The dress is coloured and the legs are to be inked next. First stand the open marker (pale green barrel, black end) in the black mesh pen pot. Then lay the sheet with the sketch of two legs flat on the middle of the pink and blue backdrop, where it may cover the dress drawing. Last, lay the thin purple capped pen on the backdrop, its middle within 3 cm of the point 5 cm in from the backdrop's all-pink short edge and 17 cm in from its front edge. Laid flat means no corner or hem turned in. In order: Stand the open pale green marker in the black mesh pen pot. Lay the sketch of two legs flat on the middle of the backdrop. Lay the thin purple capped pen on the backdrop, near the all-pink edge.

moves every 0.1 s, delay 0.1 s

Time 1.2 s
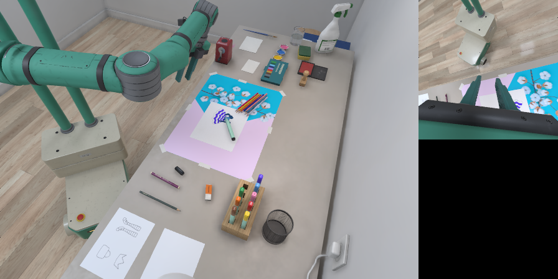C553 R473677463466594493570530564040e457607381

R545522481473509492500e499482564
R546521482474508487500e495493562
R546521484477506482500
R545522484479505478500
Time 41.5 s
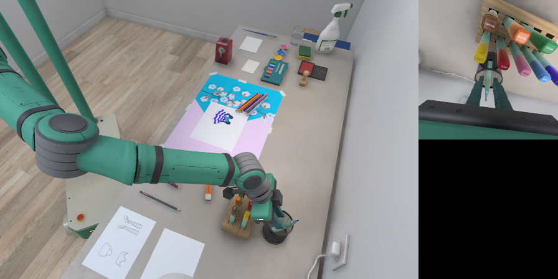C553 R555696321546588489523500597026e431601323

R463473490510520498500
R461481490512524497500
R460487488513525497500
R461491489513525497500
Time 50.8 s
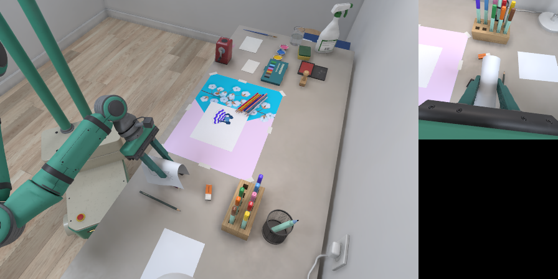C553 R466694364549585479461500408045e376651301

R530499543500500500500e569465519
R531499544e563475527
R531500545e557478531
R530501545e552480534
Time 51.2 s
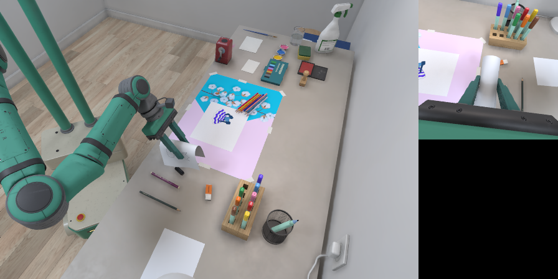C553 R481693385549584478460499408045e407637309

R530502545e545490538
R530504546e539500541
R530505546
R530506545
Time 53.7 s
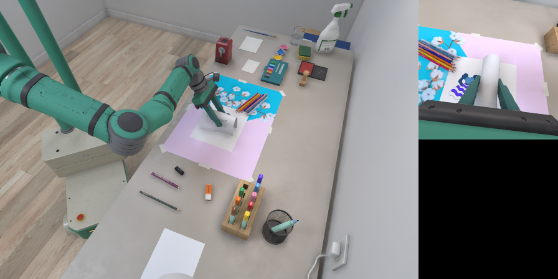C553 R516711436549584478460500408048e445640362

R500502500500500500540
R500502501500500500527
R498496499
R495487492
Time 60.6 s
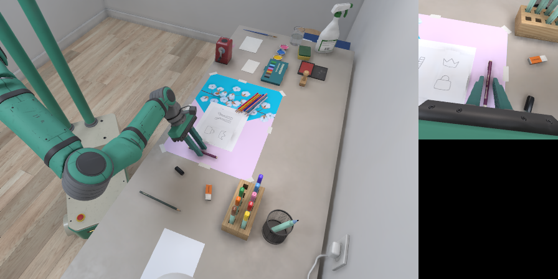C553 R495721402549585479460500408041e427639329

R500500500
R500498500
R500487500
R499474500
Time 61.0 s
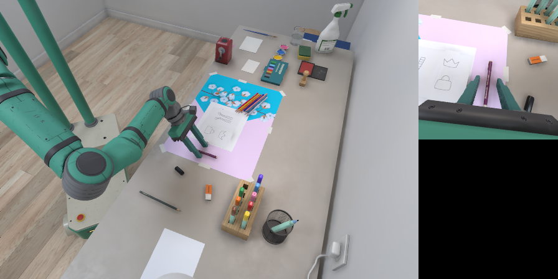C553 R495720402549585479460500408048e427639329

R497463501
R494456502e506477495
R493457503
R493464503
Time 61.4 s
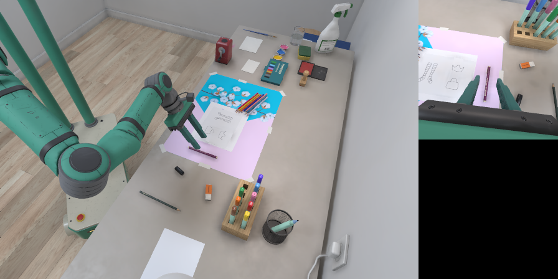C553 R493703403549584479460500408048e429632327

R495480502
R498493500
hold
hold
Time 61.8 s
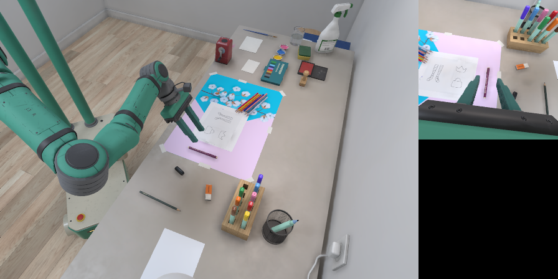C553 R492696404549585479460500408048e430627326

hold
hold
R500500501
hold
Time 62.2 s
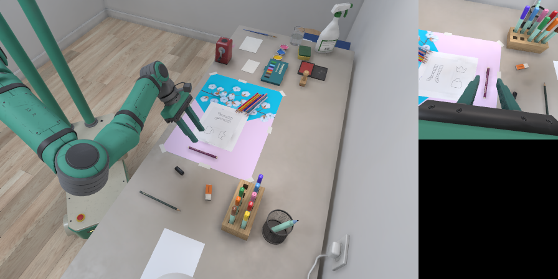C553 R492696403549585479460500408048e430627326

R500500502
hold
hold
hold
hold
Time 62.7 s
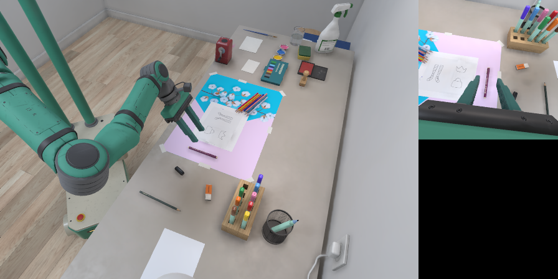C553 R492696404549585479460500408048e430627326

hold
hold
R500500500
hold
hold
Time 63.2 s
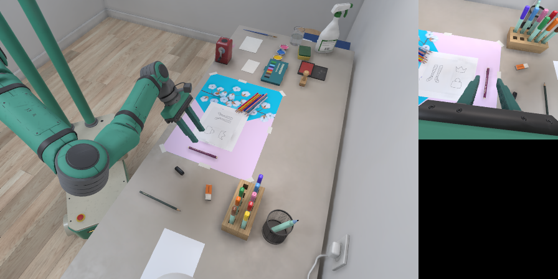C553 R492696403549585479460500408048e430627326

hold
hold
hold
hold
hold
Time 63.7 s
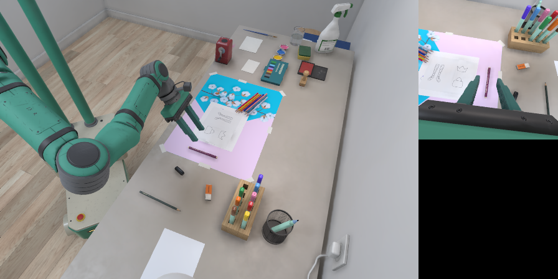C553 R492696405549585479460500408048e430627327

hold
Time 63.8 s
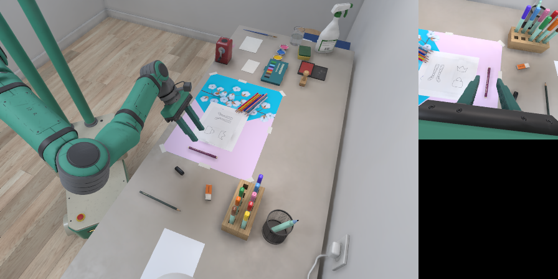C553 R492696405549585479460500408048e430627327

hold
hold
hold
hold
R500500499
done
